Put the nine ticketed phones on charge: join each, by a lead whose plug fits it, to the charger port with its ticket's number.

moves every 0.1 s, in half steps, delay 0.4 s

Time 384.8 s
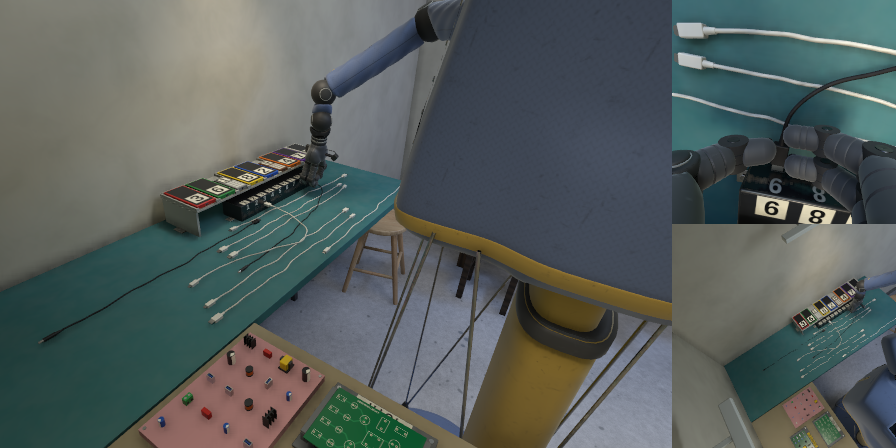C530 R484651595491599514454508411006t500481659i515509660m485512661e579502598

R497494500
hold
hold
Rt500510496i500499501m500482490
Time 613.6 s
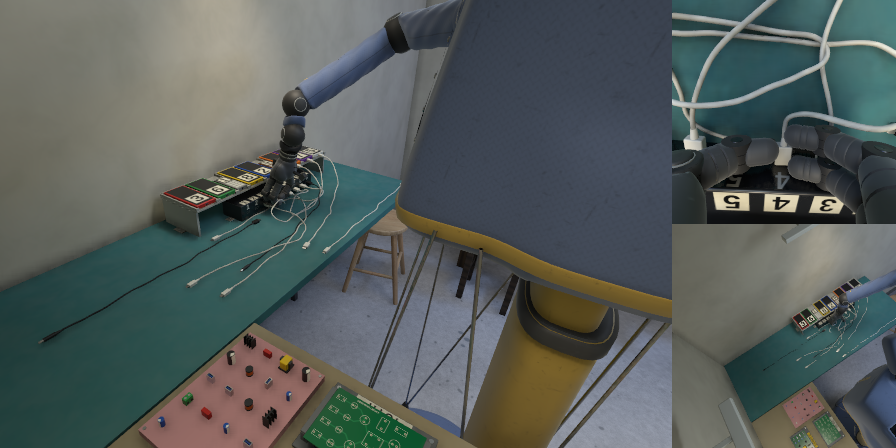C530 R453652553477597509450496414006t500484659i515509661m485515660e553512592

Rt500498499i500507499m500502499
R503496497t500494500i500511499m500506500
R505488494500498500500t500493501i500511500m500506501
R508478491500496500500m500506501
R517468483501492498500t500498500i500503500m500502500
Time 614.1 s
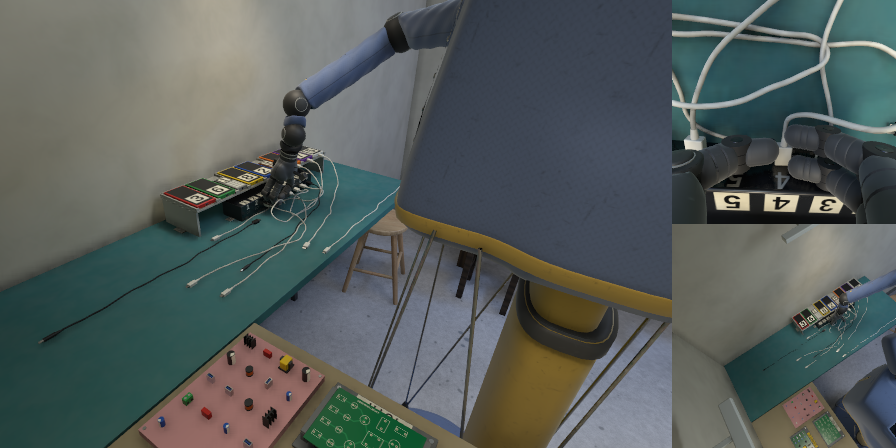C530 R453652553476597509450496414006t500484659i515510660m485515660e554511592

R527460473501486498500
R536458462501478498500t500501500i500499500
R542458452501468496500t500501500e516470506
R543462442502458494500
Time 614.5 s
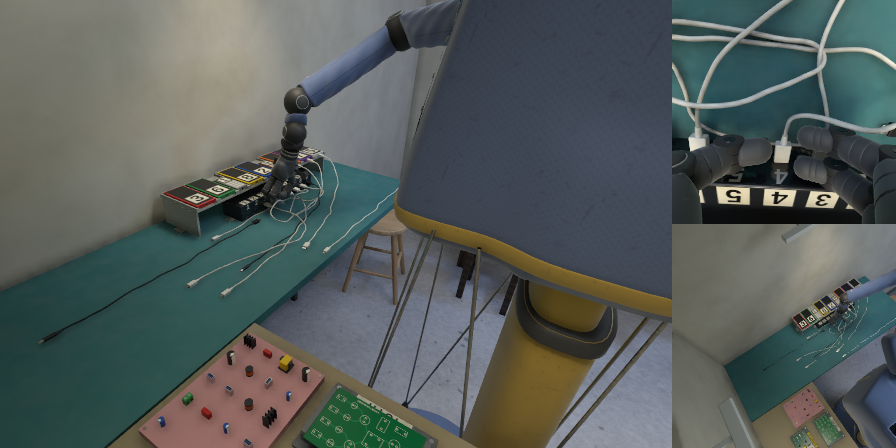C530 R455649552476597509452496412021t500477659i515521660m485521660e555510593

R542470436504450495500
R538480433504448495500
R535488433505446494500
R531494432505446494500e478494495
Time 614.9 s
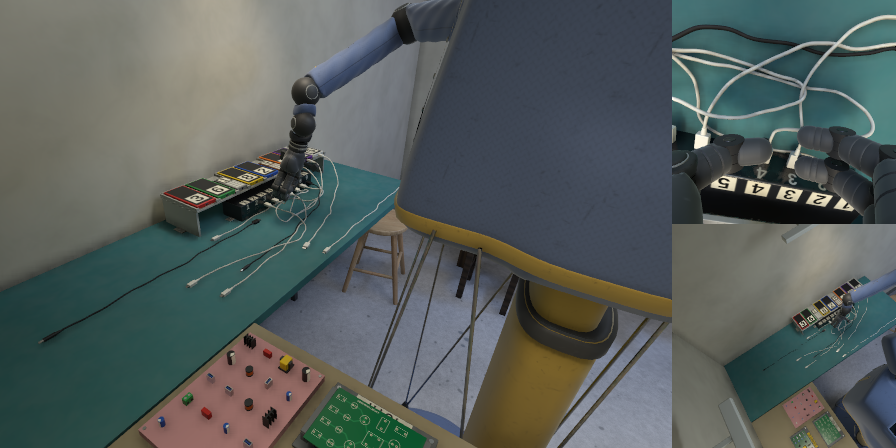C530 R464640542477597505475499403020t500478659i515521660m485521660e560503595

R528496432504446495500e475492492
R526498431505448497500e474496497
R527502429505448497500e468502492
R525508432506446499500e469506490
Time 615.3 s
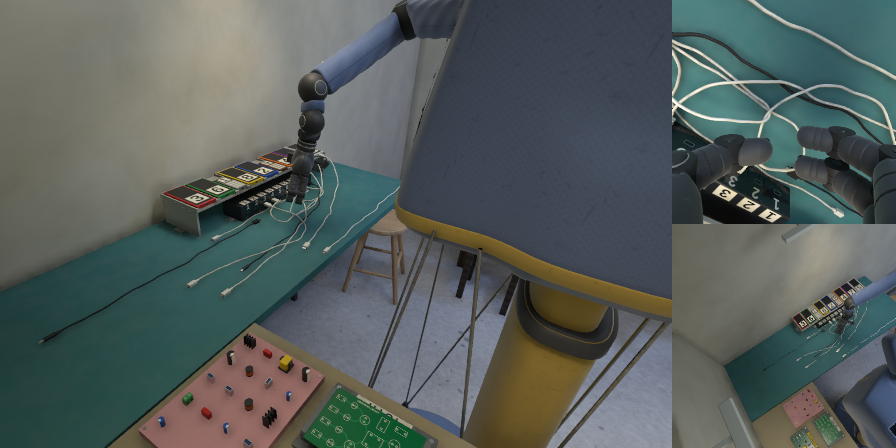C530 R471637529479598500511503401020t500478659i515521660m485521660e559502595

R524510434506446499500
R524514437506448499500
R521518437506448499500
R517522444504452501500e467518486
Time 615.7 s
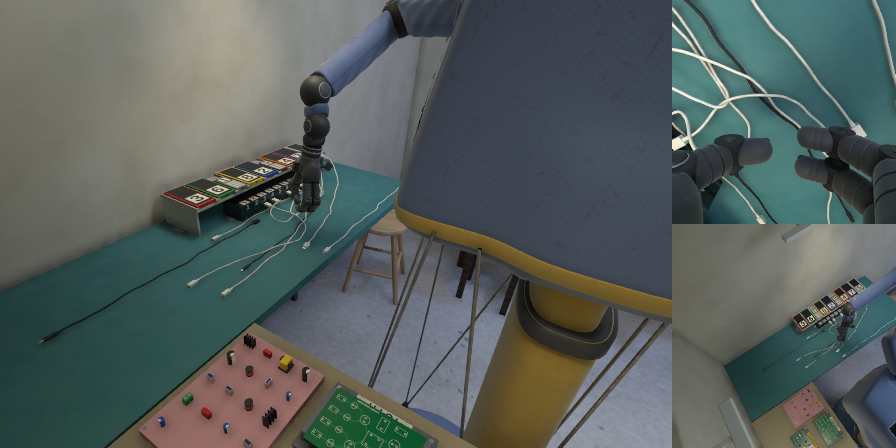C530 R477638514482598496550506414020t500478659i515521660m485521660e552500592

R515524453503456503500e475516487
R512524463503464503500e484520492
R509520474502472501500
R506516484502480501500
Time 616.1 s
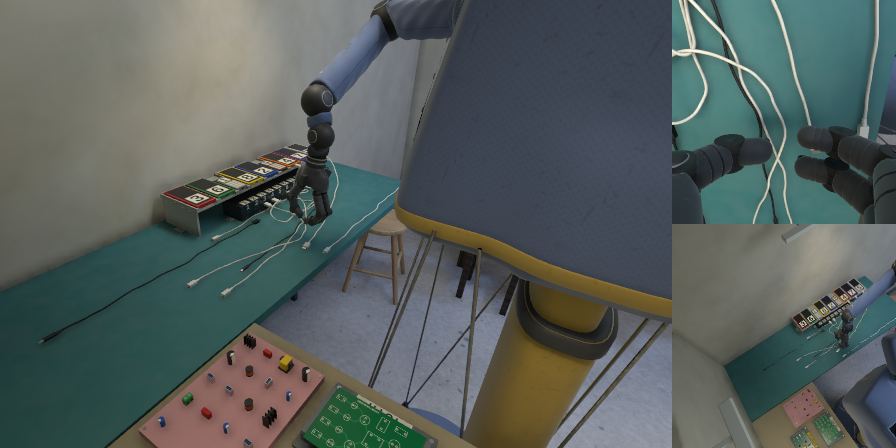C530 R482643499484599494583510445020t500478659i515521660m485521660e540504588

R503512490502488501500
hold
R501500496500498500500
hold
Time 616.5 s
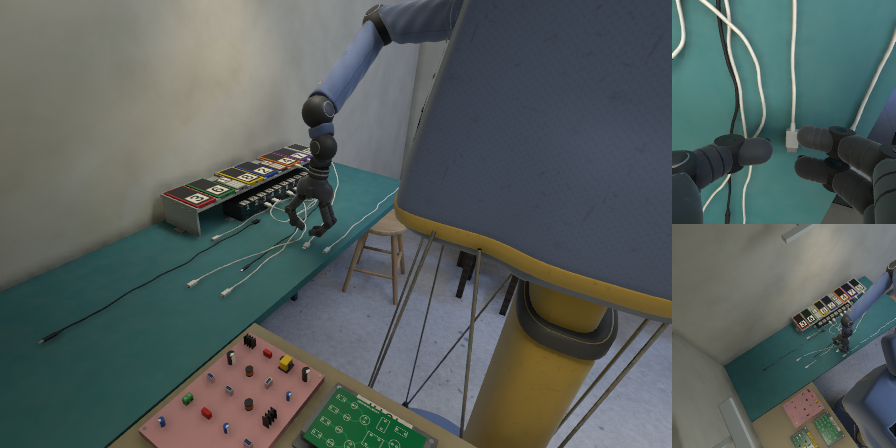C530 R484648494485598492593512464020t500478659i515521660m485521660e536507586

hold
R501506496500498500500
R504516495500496500500
R503524497500496500500e516534500
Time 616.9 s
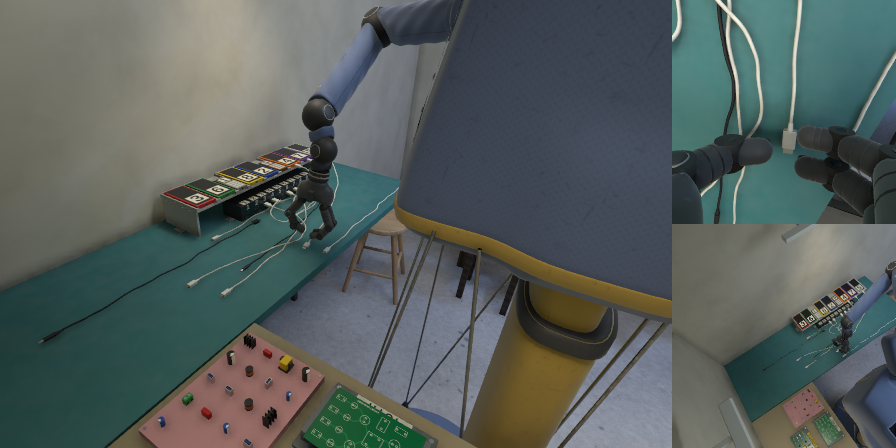C530 R484649493485598492594512468020t500478659i515521660m485521660e535509586

R503526497e527548505
R503520497502498501500e523540504
R503514497
R500508497
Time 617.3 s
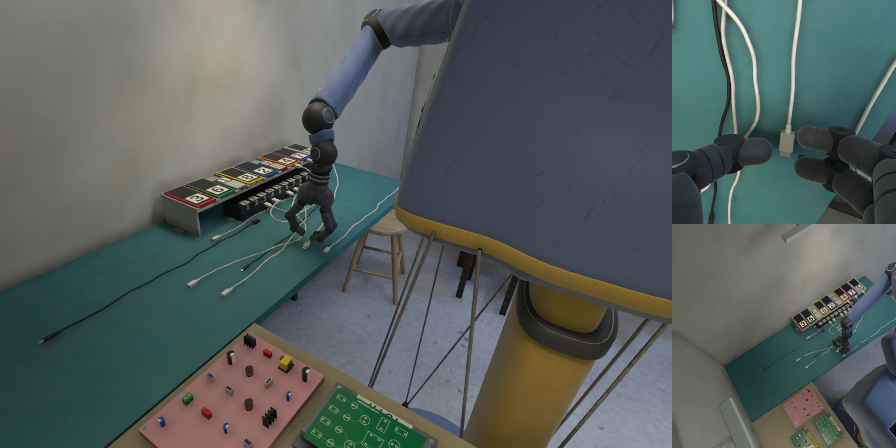C530 R485652492485598491595512470020t500478659i515521660m485521660e535510585

R500506497
R500502497500500500500
hold
R500498497
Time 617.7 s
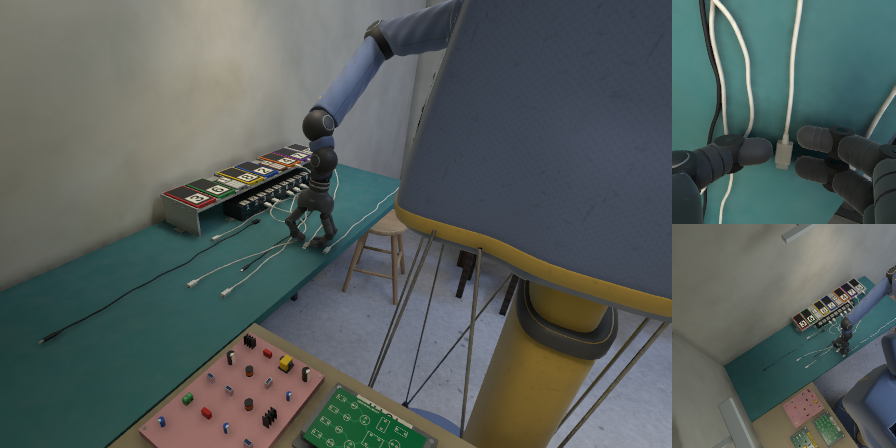C530 R485657492485598492595512471020t500478659i515521660m485521660e538518586

hold
Ri500500501
R500500497
R500502497
R500498497
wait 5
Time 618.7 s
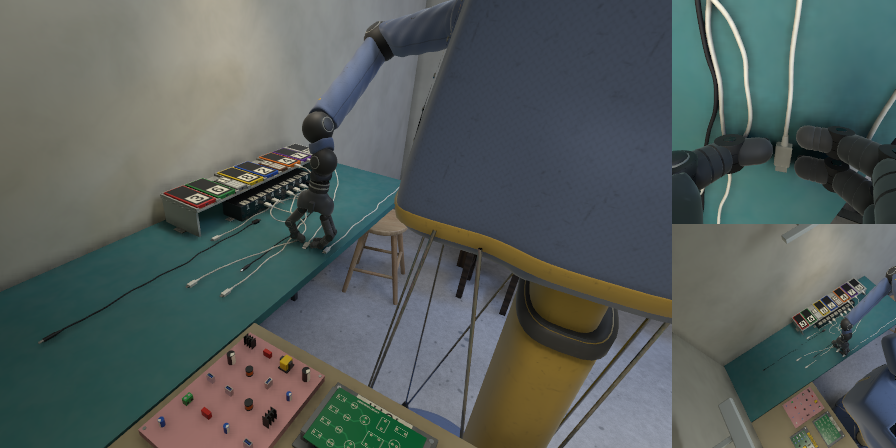C530 R485657492485599492595512471020t500478659i515520660m485521660e538518585

R501500498t500505500i500495501m500495501
R501502498i500495500m500495500
Ri500495500m500495500
Rt500503500i500495500m500495500
Rt500503500i500496501m500495500
Rt500498500i500496501m500495500
Ri500496501m500500499
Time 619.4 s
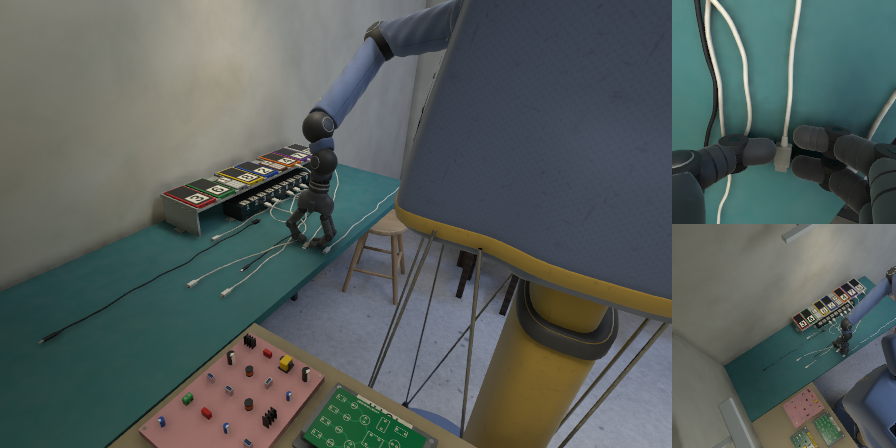C530 R485657492485599492595512471011t500482659i515516660m485517660e538519585

Ri500495500
Ri500495500
Rt500504498i500499499m500496499
hold
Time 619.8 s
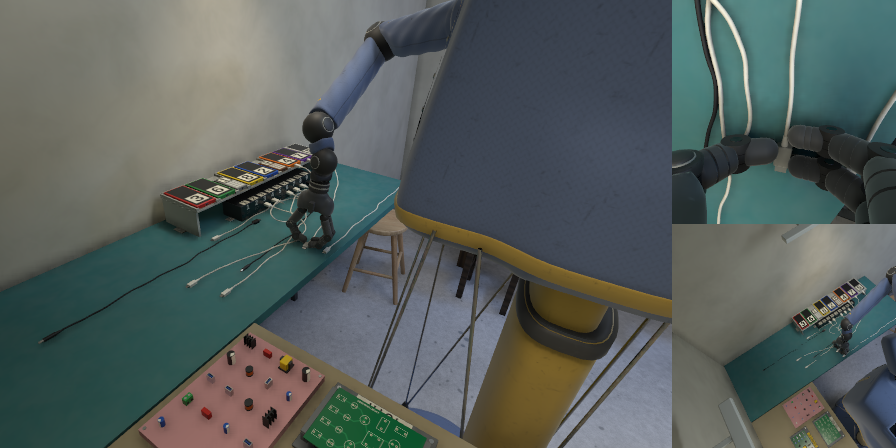C530 R485657492485598492595512471008t500482659i515511660m485514661e539519586

Rt500505498i500500499
hold
R501498498m500496499
R501488498t500505498i500498499m500495498
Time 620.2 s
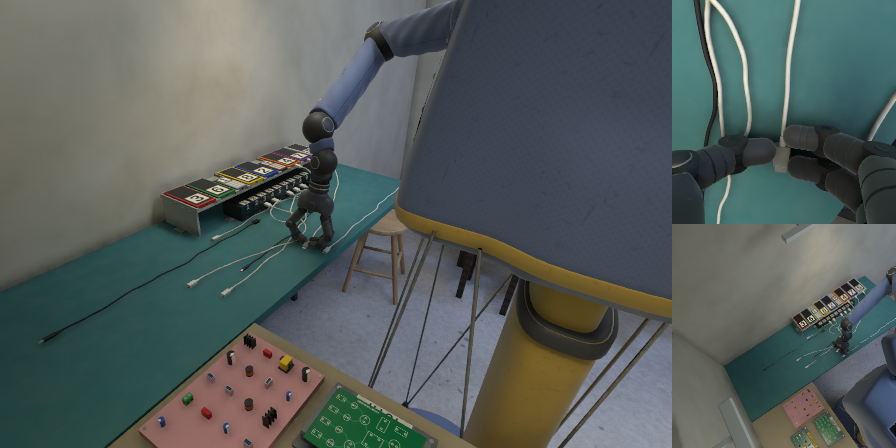C530 R485657492485599492595512471007t500482658i515509660m485514660e538519586

R502478501500504500500
R501464508500512500500
R502454517501520498500t500506497i500496498m500493497
R501452530501532498500
R500456541500544500500t500507497e534466518
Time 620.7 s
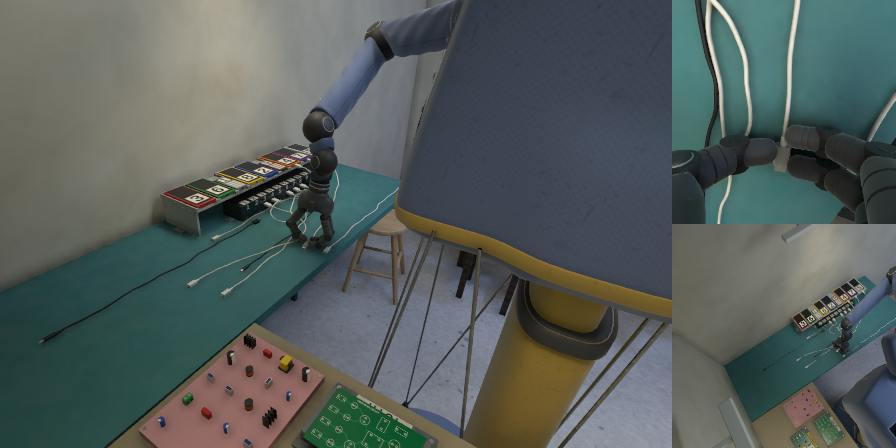C530 R485657493485598491595512471007t500483658i515510660m485514660e539518586

R502464548500552500500t500508496i500495497m500492496
R501470555501556498500
R498476556500558500500t500509496i500494497m500491496
R497480560500558500500t500509495
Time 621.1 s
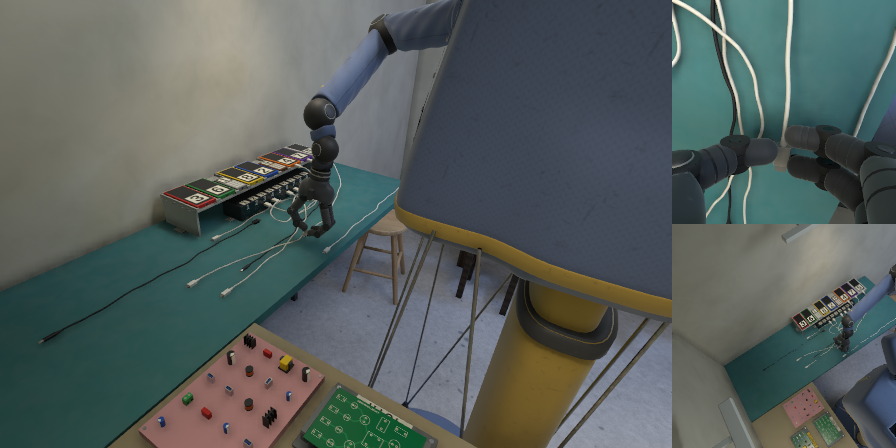C530 R485647498484598495587512452006t500483658i515510660m485514661e544511589

R496486561501558498500t500510495i500493496m500490495e527484512
R493488562501558498500i500492496m500489495e522484511
R490490562500558500500e525490508
R488492565500558500500t500511494i500491495m500488494e520492504
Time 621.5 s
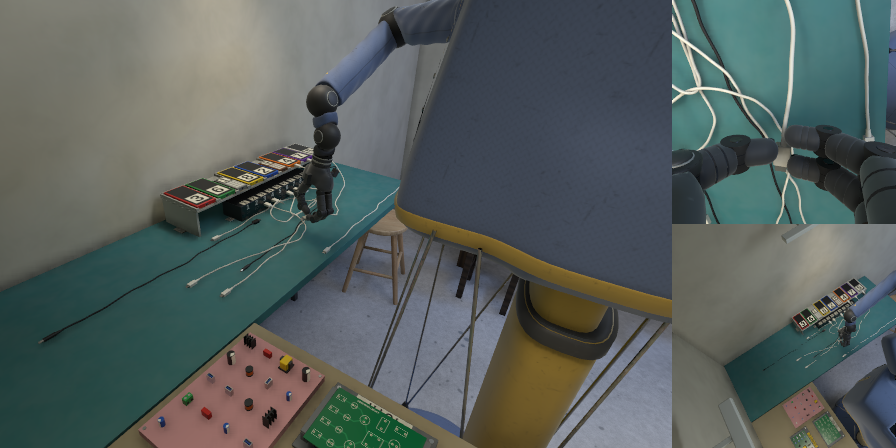C530 R485641510482598500563512423006t500483659i515510660m485514661e551508592

R484494567501558498500e512494505
R478496567503558500500t500513493e505494504
R471500569502556501500
R465504570502554501500t500513492i500490494m500487493
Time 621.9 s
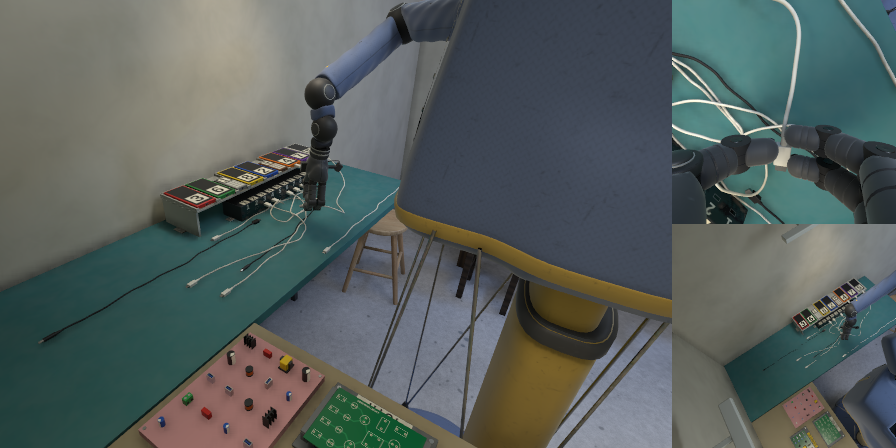C530 R483639524485599507523511403006t500483659i515510660m485514661e556504594

R460514568501548498500
R455522564500540500500
R456528550502528501500e478518492
R465530533502516501500e472514490
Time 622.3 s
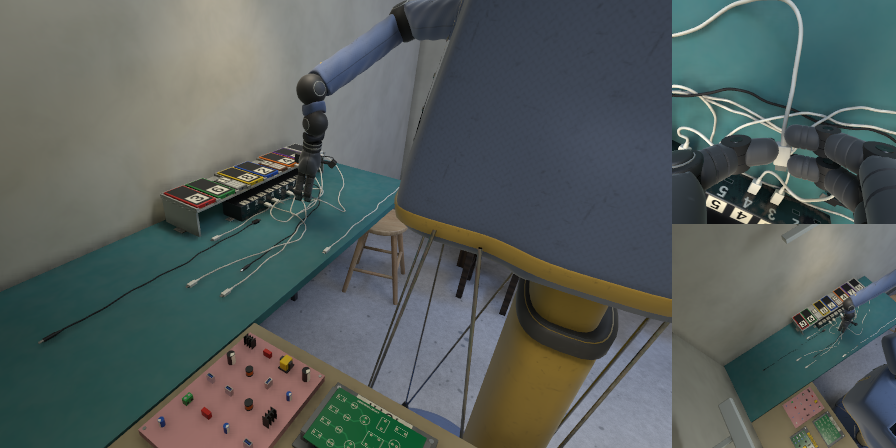C530 R478639540489599513479510403006t500483659i515510661m485514661e558503594

R475524518502508501500e481518492
R484516510e493516496
R495506503t500512494i500491495m500488494
R501500498502500501500t500510495i500493496m500489495
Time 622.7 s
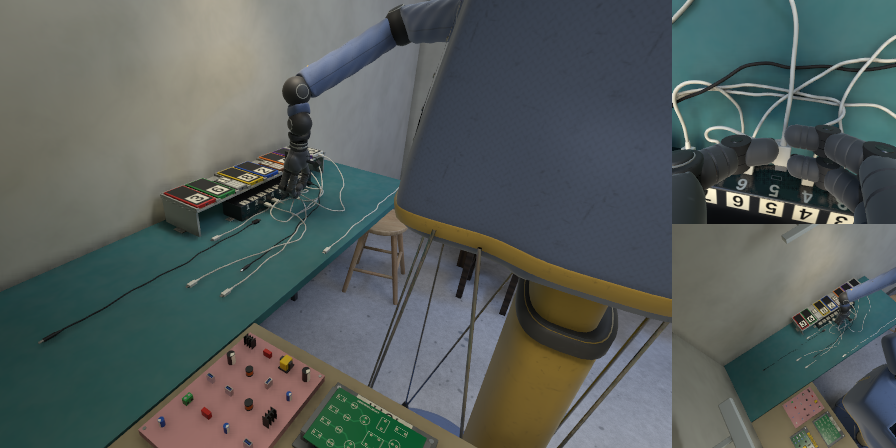C530 R468645556494599515449510415006t500483659i515510661m485514661e551507592

hold
Ri500492495
Rt500510494
R497498497
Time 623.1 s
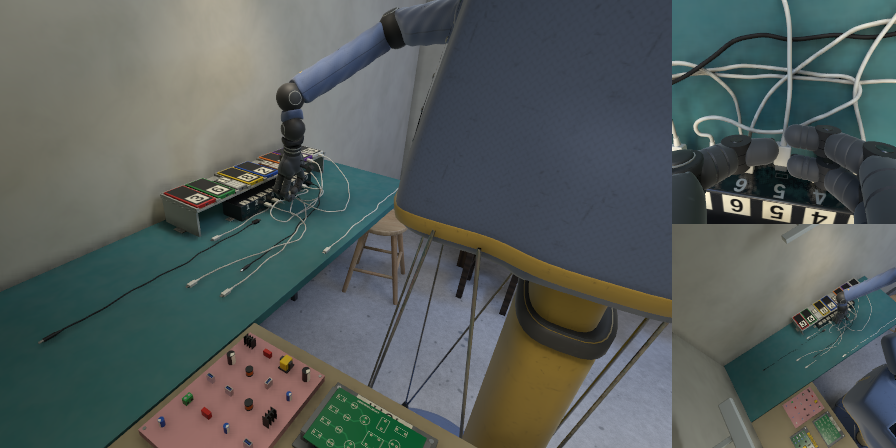C530 R465649558495599516447511416006t500483659i515510661m485514662e550508591

R494500501500498503500
R492502504501496506500
R491504505501494506500
R491506505
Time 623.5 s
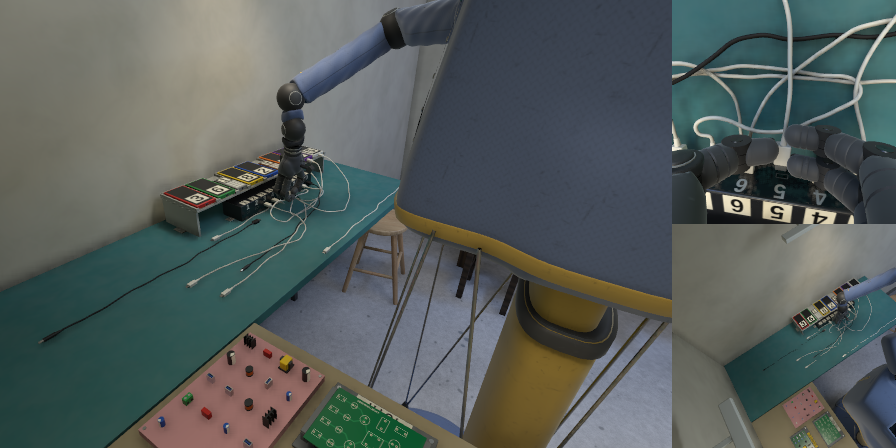C530 R465649558494599516447511416006t500484659i515510661m485514662e550508591

R492506504500498503500
R493502502
R494500501
R494500501
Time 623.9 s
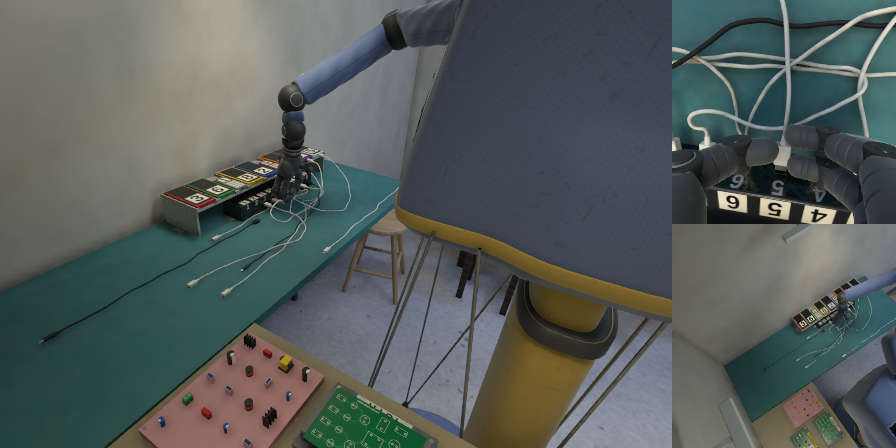C530 R463650559491598516449509414006t500484659i515510661m485514662e551509592

R497500500
R497498500
R497498500t500510494m500489494
R496498502t500511493i500498499m500487492
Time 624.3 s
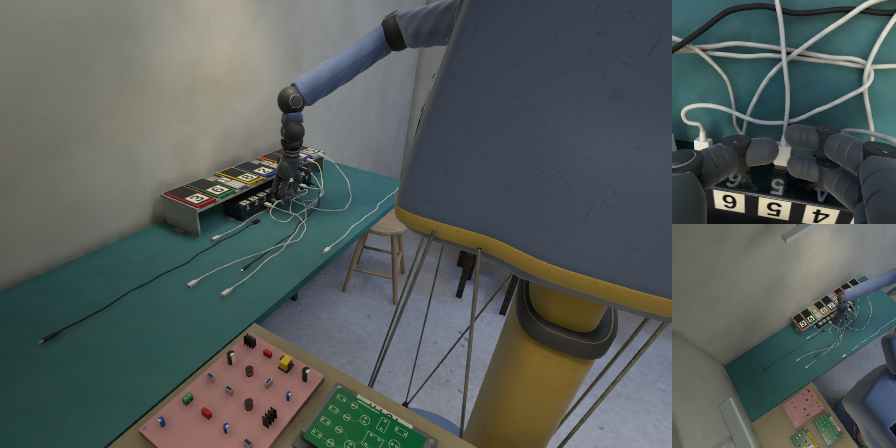C530 R461651560490598516450509414006t500483659i515510661m485514662e551510592

R494498501t500512493i500498499m500486492
R494498501i500498499
hold
hold
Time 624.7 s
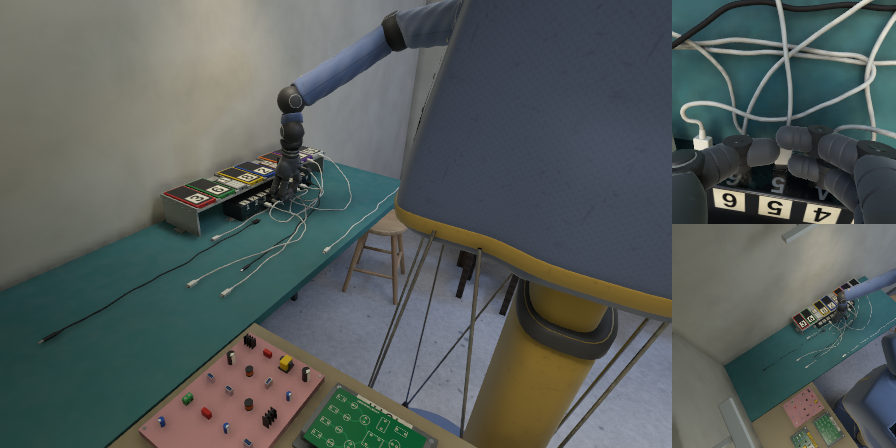C530 R461651561490598516450508414001t500485659i515502656m485515663e551510592

R494500501495500503500
R496498502489500507500
R502498501489500507500
R501498498491500508500t500512493i500498499m500482490
R500498497493500505500
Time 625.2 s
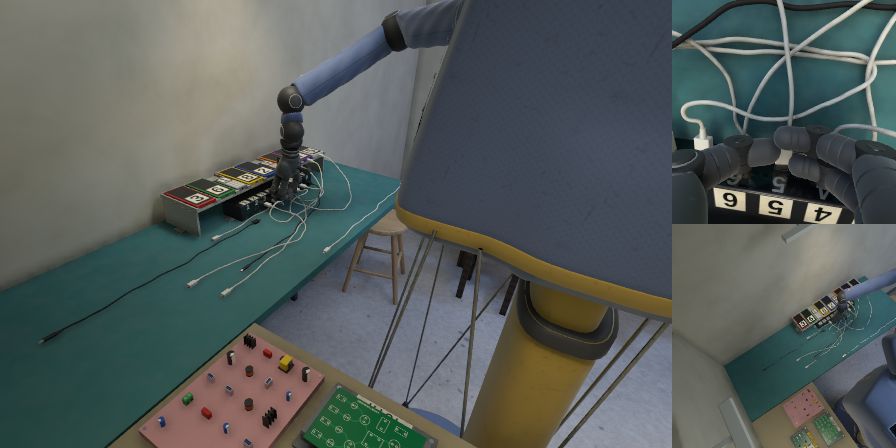C530 R460651561489598515450508414000t500485659i515501655m485515663e553511592

hold
hold
Rt500509495i500499500m500483490
Rt500508496i500500501m500484491
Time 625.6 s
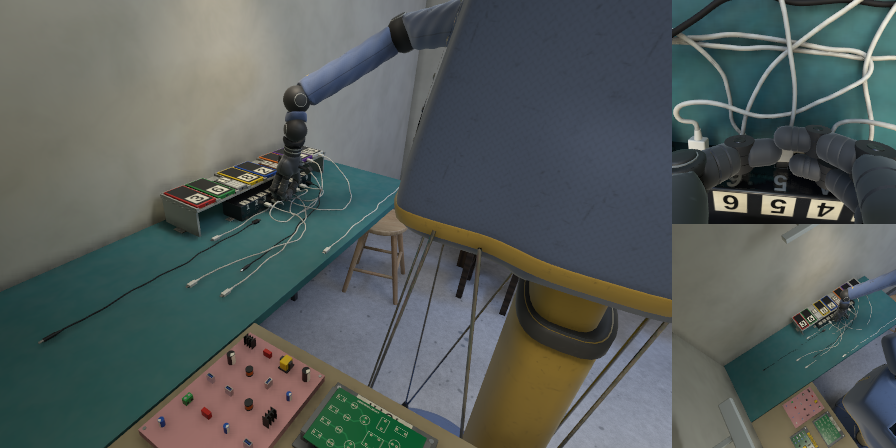C530 R460652561484598507450498414000t500487658i515501655m485516664e559512594

Rt500507497i500501501m500485491
R498496499t500506497i500501501
Rt500505498m500486492
Ri500501501
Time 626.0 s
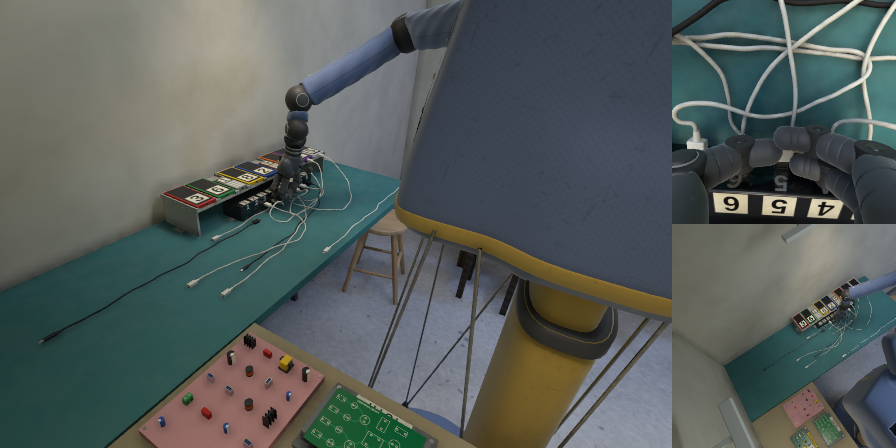C530 R460651561484598507450498414000t500487658i515500656m485516664e559512594

hold
Ri500502501m500487492
R500498497
R506492492t500505498
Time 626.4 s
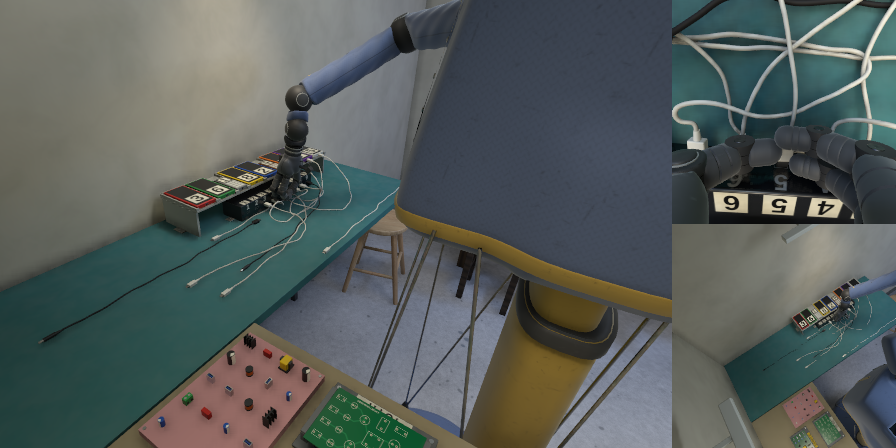C530 R460651561484598507450498414000t500486658i515501656m485516664e559511594

R515484489503498500500e507488504
R524468484501496498500t500503498i500502501m500489493
R532454474498494499500t500502499i500503502m500490495
R542452462498486499500t500503498i500502502m500490495
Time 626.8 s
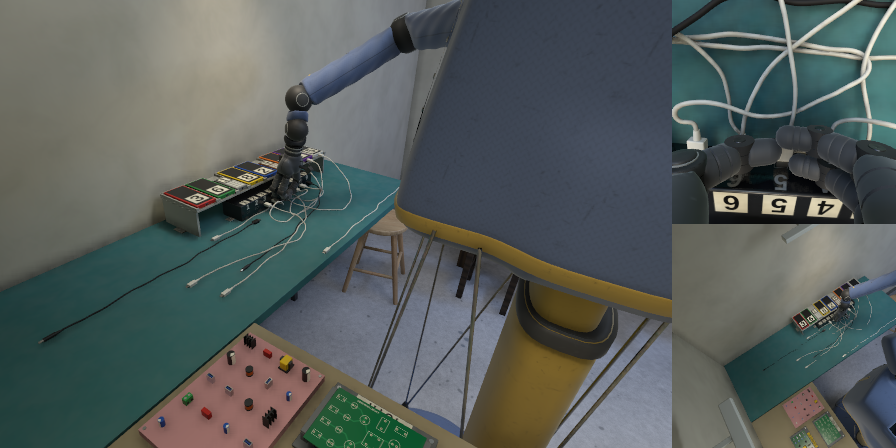C530 R460651561484598507450498414001t500486659i515503657m485516664e559511594

R552456447498476499500i500501501
R555470437497464497500t500506497e530482507
R554486428498452496500t500506496i500499499
R550498424497446495500t500507496
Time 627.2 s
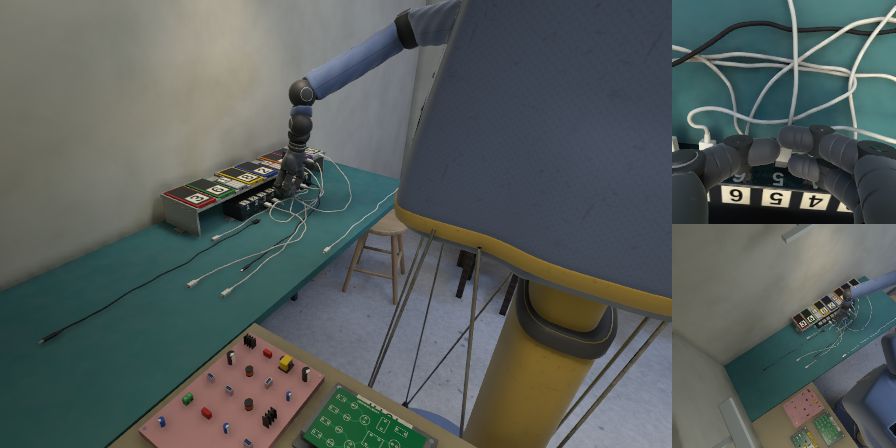C530 R465645558484598507452498412002t500484660i515504658m485514662e563508595

R541502425497444495500i500498499m500491495
R535506430497442495500t500508495m500490495
R528508435498442493500e471500494
R524510437499442494500e462498492
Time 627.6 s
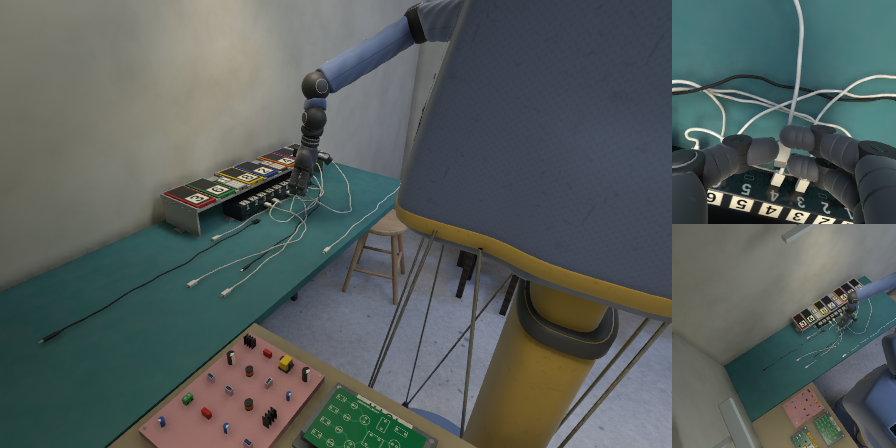C530 R477639545484599501477498403003t500484661i515505659m485514662e570504597

R519510440499442494500e458500491
R516512443499442494500
R513512443499440494500
R512516445499442494500
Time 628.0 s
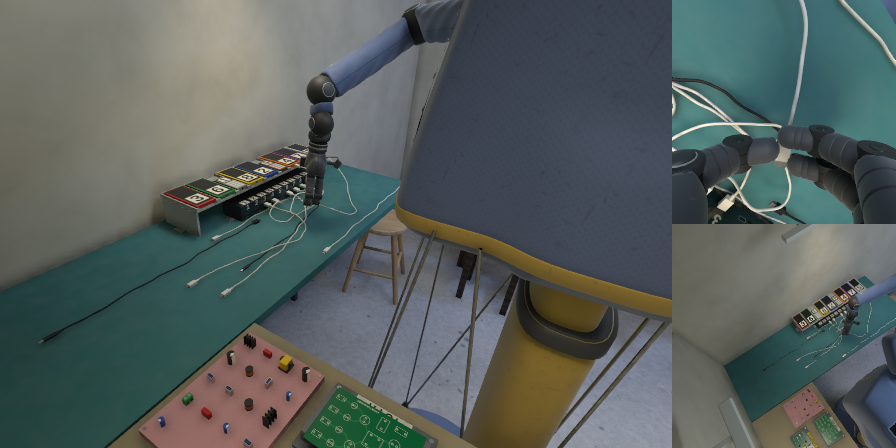C530 R485641529489599494521496402002t500484660i515504658m485514663e566505596

R509518445502442494500e434510479
R508522450502446494500e429506475
R505526453501452496500
R502530463503460497500
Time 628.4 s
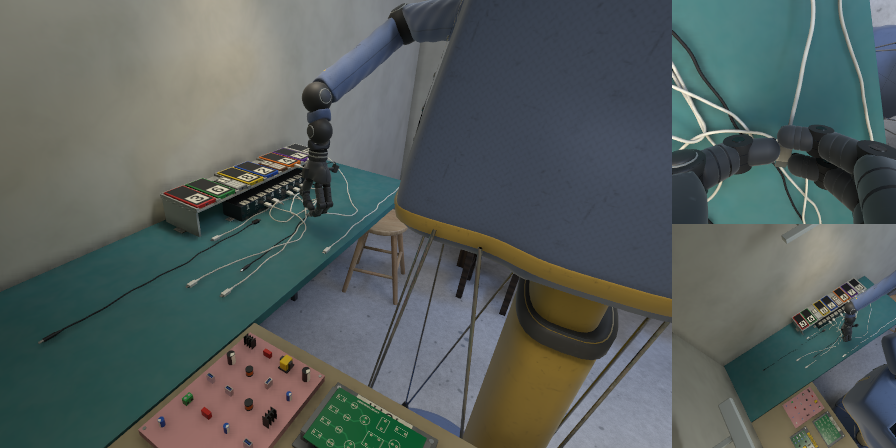C530 R488644517497600491562495422002t500485660i515503658m485515663e555505593

R502532473501470498500
R500526484500482500500
R501520493t500505497i500501501m500491495
R501510496500498500500t500504498i500502501m500492495
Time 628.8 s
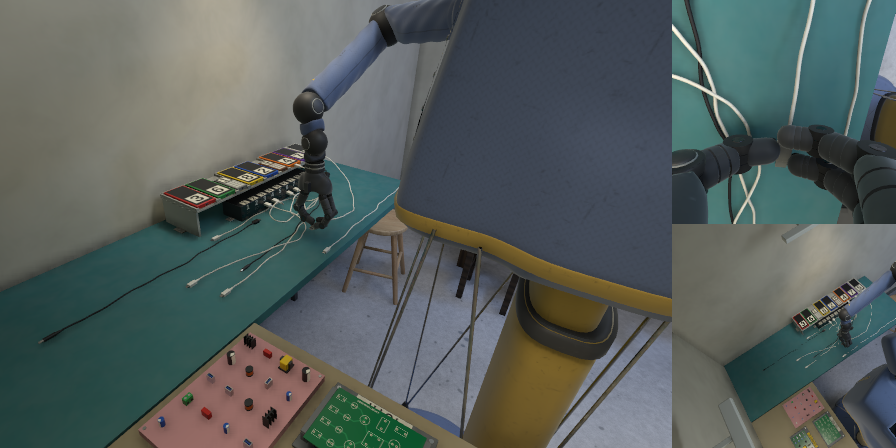C530 R490650506504600492588492453002t500485660i515503658m485515663e540508588

hold
R500500497t500505497
Rm500491496
R500498497t500506497i500499500
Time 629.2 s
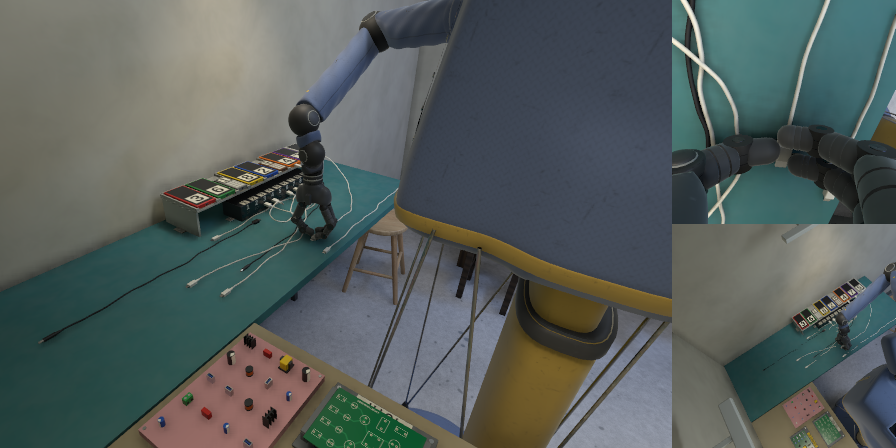C530 R490656503507600493594492467002t500485660i515503658m485515663e534512584

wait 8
Rt500503499m500496498
Rt500499500m500500501
Rt500498500i500502500m500502500
Rt500497500i500504500m500503500
Rt500495500i500505500m500505500
R501496498t500492500i500514501m500508499
Rt500496499m500505498
Ri500510501m500502498
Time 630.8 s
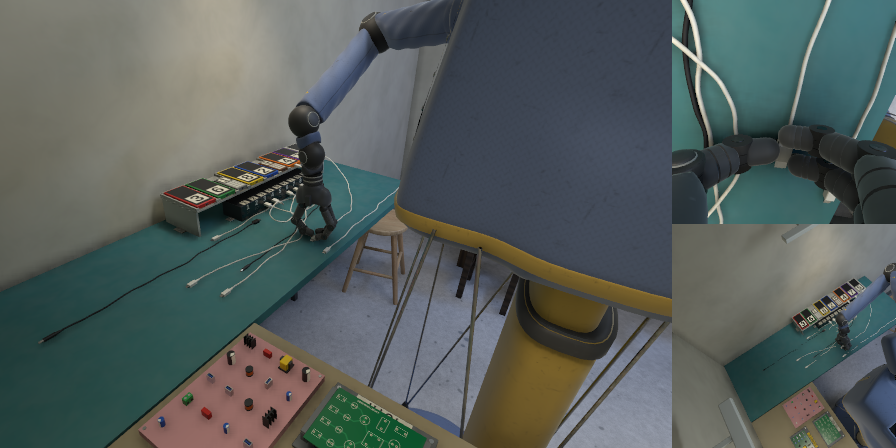C530 R490656502507600493594491468003t500484660i515504659m485515663e534512584

hold
R500498497m500499499
Ri500501500
hold
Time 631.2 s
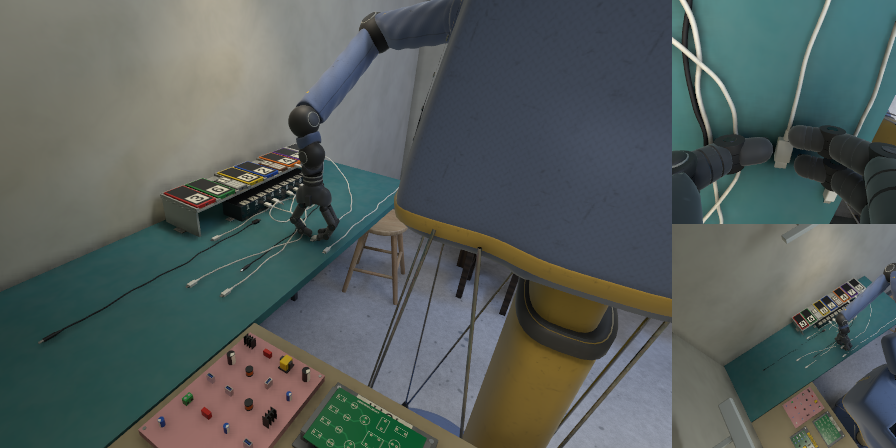C530 R490656503507600493594492468019t500477660i515516659m485522662e534512584

hold
R503498500501506511500
R506498499501512521500
R510498500500512526500
R507498501501512524500
R504500501502508517500
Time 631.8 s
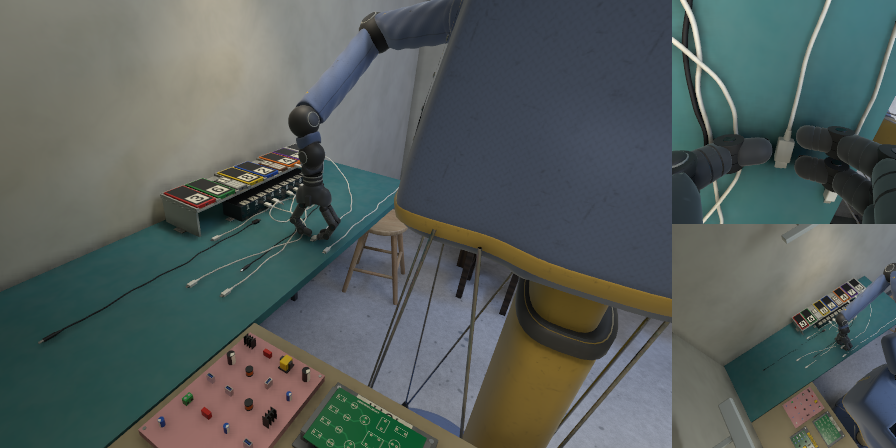C530 R490656502507600493594492468021t500478659i515520660m485521660e534512584

R501502498501504511500
R500504497
hold
R501500498
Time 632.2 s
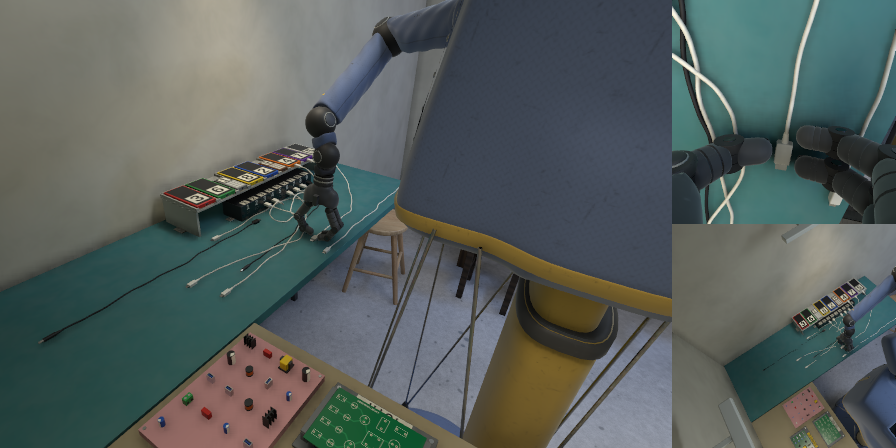C530 R491657503488599494591509459021t500478659i515520660m485521660e548516590

hold
Ri500501501
hold
Rt500504500i500497501m500496500
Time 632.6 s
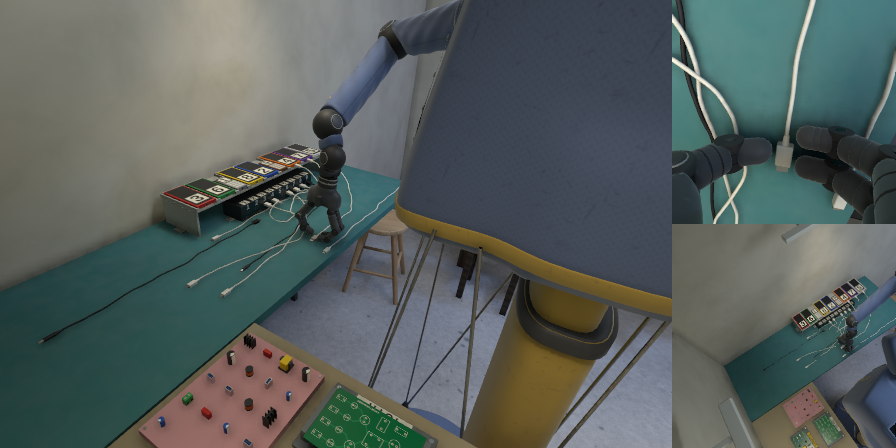C530 R491657503484599495590512458020t500478659i515520659m485521660e550517590

R500500497t500505500i500496501m500495500
Rt500505500m500495500
Rt500504500i500496501m500495500
Rt500503500i500496501m500495500
Rt500498500i500496501m500498500
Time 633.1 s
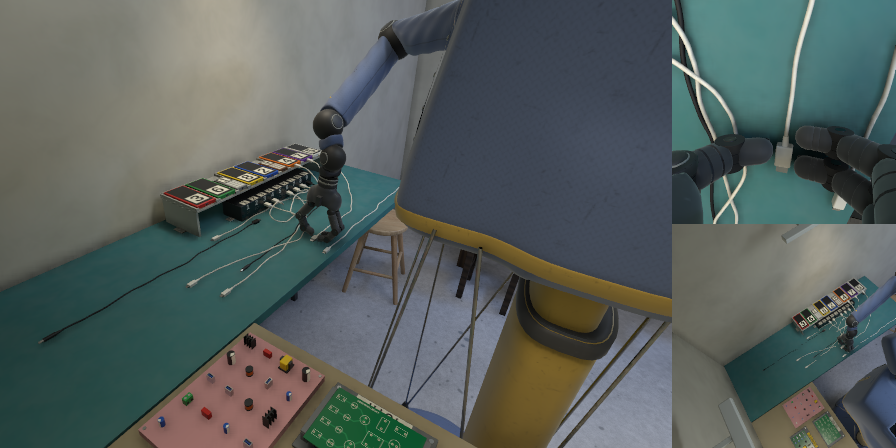C530 R491657503485599495590512458015t500480659i515518659m485518660e550517590

Ri500496501m500500499
Ri500495500
Ri500495500
Ri500495500
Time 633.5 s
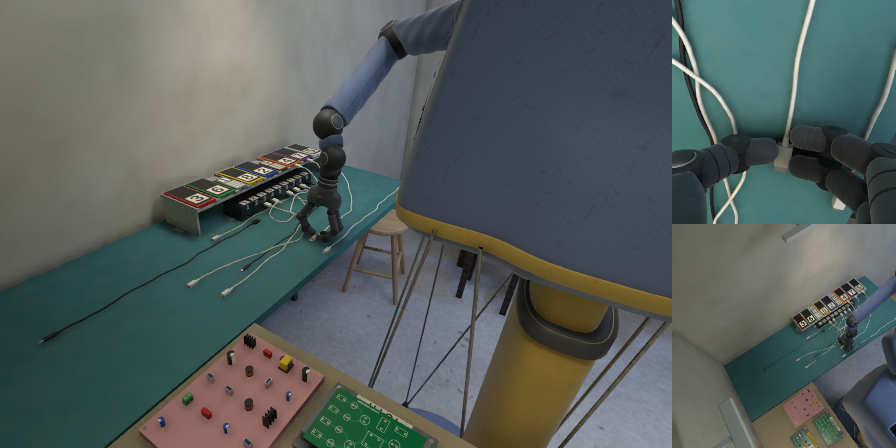C530 R491657503484599495590512458009t500483659i515513660m485515661e550517590

Ri500495500
R501500498t500502499i500501500
Rt500507497i500497498m500496498
Rt500511495i500494496m500493497
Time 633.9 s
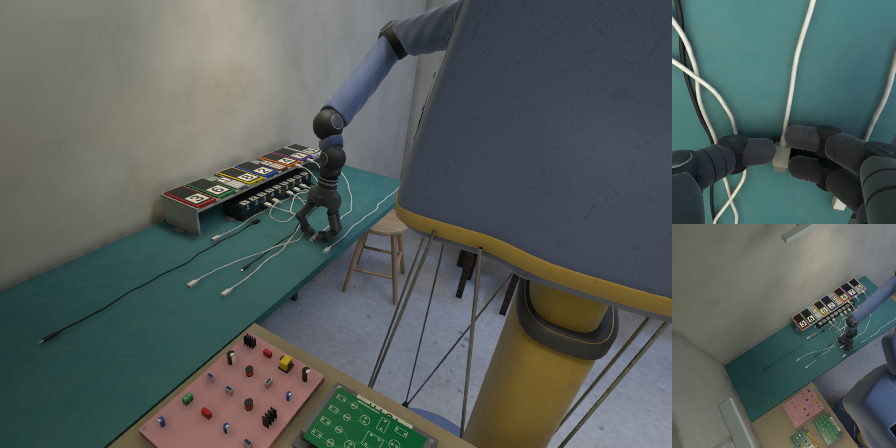C530 R491657503484599495590512458009t500481659i515509660m485515660e550517590

Rt500513493i500491495m500490495
Rm500491496
Rt500512494
hold
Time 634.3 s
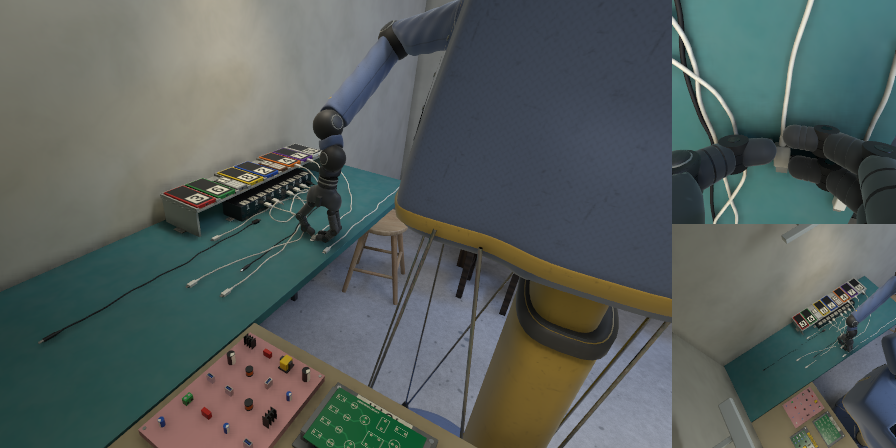C530 R491658503484599495590512458007t500482658i515508660m485515659e550517590

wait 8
R503492497
R501480498500502500500
R499464504500510500500
R497452510500518500500t500512493i500489494m500489495e509464508
R495450522500528500500e515464507
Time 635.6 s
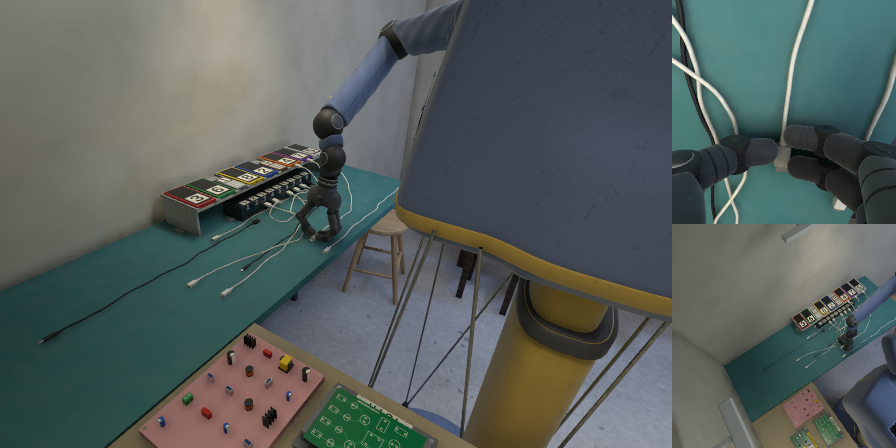C530 R491657503484599495590512458006t500483658i515509660m485514660e551517590

R492454532498538499500e525472508
R492462540498548499500e529476511
R491470545500554500500e522478508
R487476547500556500500
